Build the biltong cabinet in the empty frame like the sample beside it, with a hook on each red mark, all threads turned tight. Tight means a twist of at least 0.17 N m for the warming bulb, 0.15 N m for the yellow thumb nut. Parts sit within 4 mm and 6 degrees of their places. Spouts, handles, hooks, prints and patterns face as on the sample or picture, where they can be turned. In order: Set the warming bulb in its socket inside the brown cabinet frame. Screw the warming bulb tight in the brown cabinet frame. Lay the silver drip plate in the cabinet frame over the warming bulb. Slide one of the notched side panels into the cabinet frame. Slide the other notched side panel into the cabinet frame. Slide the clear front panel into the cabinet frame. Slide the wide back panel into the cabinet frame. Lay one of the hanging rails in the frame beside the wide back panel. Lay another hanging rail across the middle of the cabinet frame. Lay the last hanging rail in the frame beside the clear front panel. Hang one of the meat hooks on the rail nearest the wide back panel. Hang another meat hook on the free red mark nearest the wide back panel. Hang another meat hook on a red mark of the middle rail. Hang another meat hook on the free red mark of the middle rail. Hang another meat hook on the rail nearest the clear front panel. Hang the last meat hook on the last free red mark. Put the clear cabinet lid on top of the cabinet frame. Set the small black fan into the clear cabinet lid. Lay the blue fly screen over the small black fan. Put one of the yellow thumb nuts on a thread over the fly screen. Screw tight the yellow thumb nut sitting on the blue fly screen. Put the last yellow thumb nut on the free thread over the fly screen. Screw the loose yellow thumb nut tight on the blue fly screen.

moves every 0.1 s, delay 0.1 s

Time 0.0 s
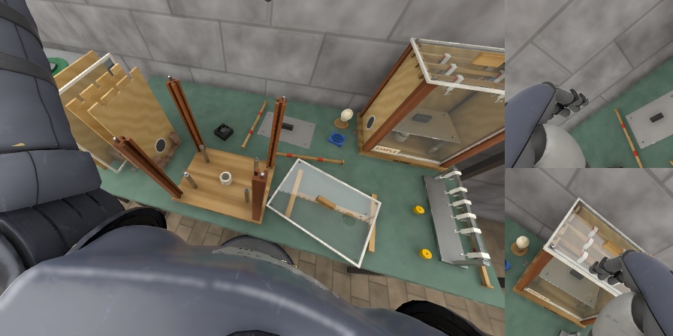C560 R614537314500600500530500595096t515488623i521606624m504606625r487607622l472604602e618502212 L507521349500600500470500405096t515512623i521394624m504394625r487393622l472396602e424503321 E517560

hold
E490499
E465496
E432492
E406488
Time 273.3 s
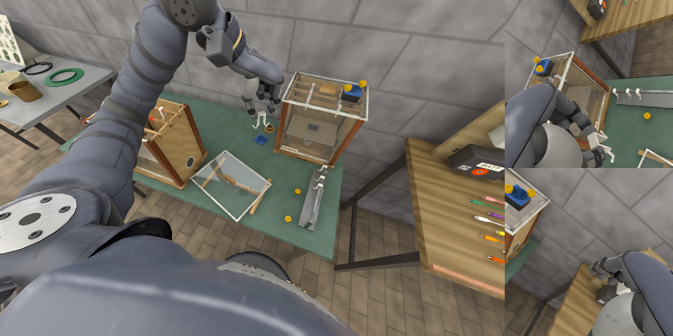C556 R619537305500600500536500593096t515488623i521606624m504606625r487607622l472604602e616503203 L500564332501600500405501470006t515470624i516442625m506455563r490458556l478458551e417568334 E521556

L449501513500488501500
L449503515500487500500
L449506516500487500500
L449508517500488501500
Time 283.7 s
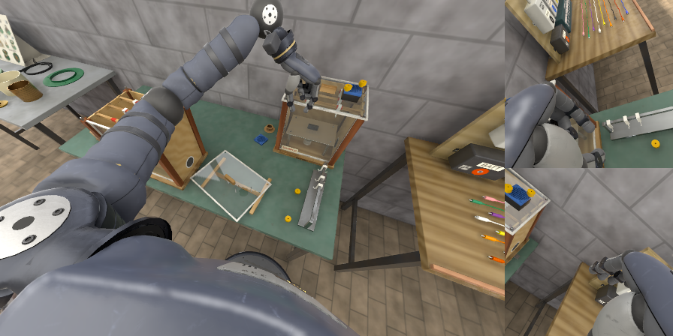C556 R619537305500600500536500593096t515488623i521606624m504606625r487607622l472604602e616503203 L533577352502599486401504516011t515472624i515435625m507457574r490460566l479461559e442567340 E521556

L534491467507513500500
L527492472506511500500
L521494477505509500500
L515496482504507500500e517500497
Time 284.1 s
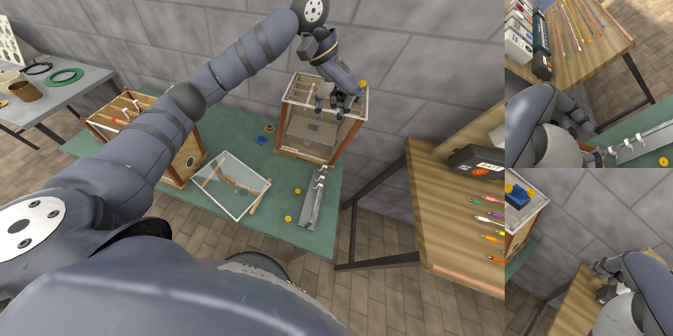C556 R619537305500600500536500593096t515488623i521606624m504606625r487607622l472604602e616503203 L547574339500600496406501535011t515472624i515435625m507457574r490460566l479461559e457564340 E521556

L509497488503505499500
L504498495
L501499499
hold
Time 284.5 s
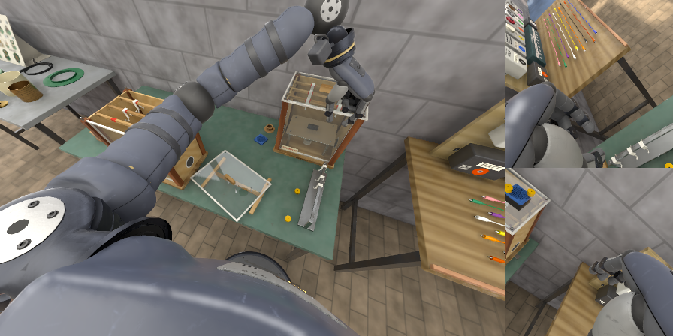C556 R619537305500600500536500593096t515488623i521606624m504606625r487607622l472604602e616503203 L551573335500600500408500540011t515472624i515435625m507457574r490460566l479461559e462563339 E521556

hold
hold
L500491500t500508501i500492500
L500485500t500512501i500488500
L501489499501500500500i500490500
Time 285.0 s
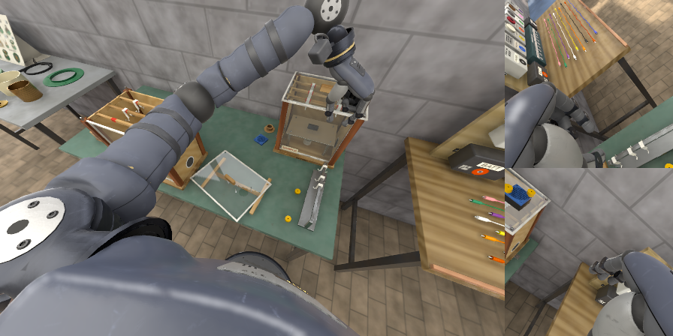C556 R619537305500600500536500593096t515488623i521606624m504606625r487607622l472604602e616503203 L551571335500600500408500540013t515473624i515433625m507457574r490460566l479461559e462562339 E521556

L501500500
L501515500502500500500
L502529501503500499500
L503542500503500498500
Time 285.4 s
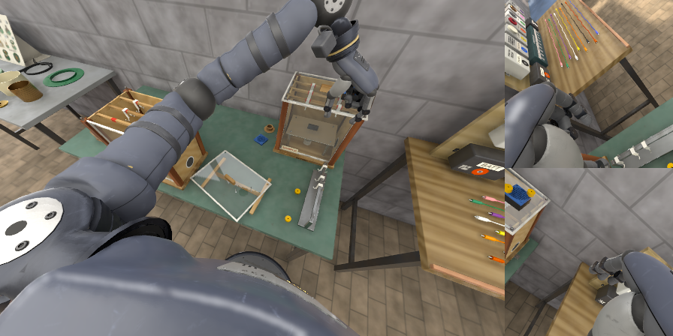C556 R619537305500600500536500593096t515488623i521606624m504606625r487607622l472604602e616503204 L551571335500600502408500540028t515483625i515423625m507457574r490460566l479461559e463562339 E521556

L504549500504500498500
L506553500506500498500
L509554501507500497500
L512554501507500497500
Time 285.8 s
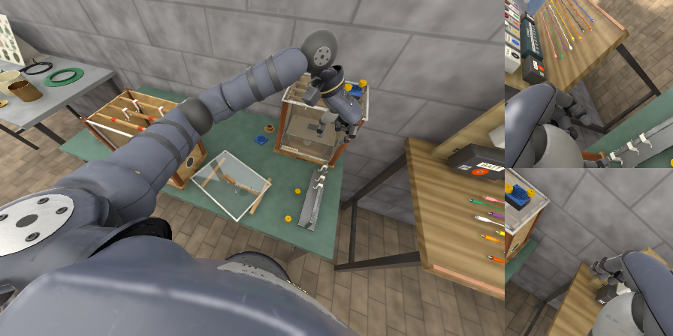C556 R619537305500600500536500593096t515488623i521606624m504606625r487607622l472604602e616503203 L554591335503600508408499540029t515483625i515423625m507457574r490460566l479461559e460574337 E521556

L515553500507500497500
L516553499507500497500e502523490
L516553499507500497500e503522489
L517552498506500497500e505523487
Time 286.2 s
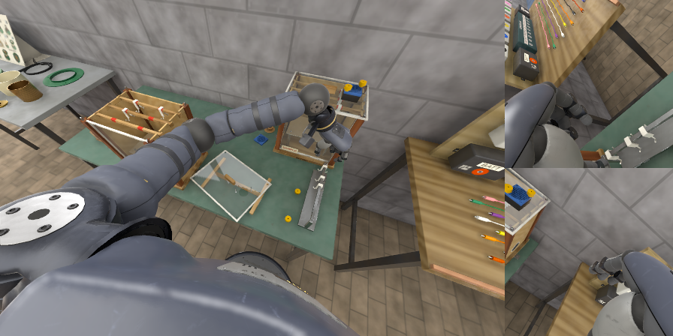C556 R619537305500600500536500593096t515488623i521606624m504606625r487607622l472604602e616503203 L560615336507598518408499540029t515483625i515423625m507457574r490460566l479461559e459585332 E521556

L516551497505500497500e507522486
L512546496505500497500
L509539495504500498500
L505529496
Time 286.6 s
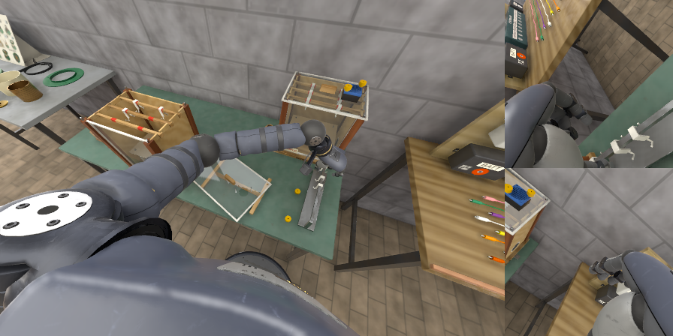C556 R619537305500600500536500593096t515488623i521606624m504606625r487607622l472604602e616503203 L566636335511596526408499540029t515483625i515423625m507457574r490460566l479461559e462595327 E521556

L502518497501500499500
L499509498
hold
hold
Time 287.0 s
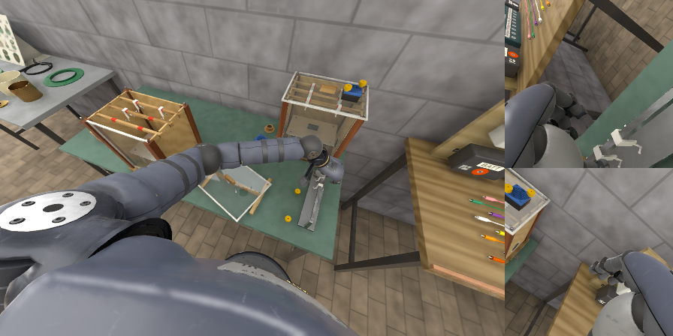C556 R619537305500600500536500593096t515488623i521606624m504606625r487607622l472604602e616503203 L568645334512595528408500540029t515483625i515423625m507457574r490460566l479461559e462599324 E521556

hold
L499505497t500492500i500505500
L497510494
L496514492t500492500i500505500
